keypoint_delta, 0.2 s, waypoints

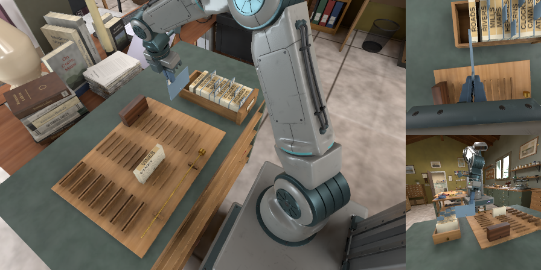R -124 504 618, 12 97 19, 84 0 -54, 3. Base. Camera 697, -1 81 59, 100 2 0

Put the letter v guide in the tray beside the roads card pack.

R522510548506498501498498505 B500500500
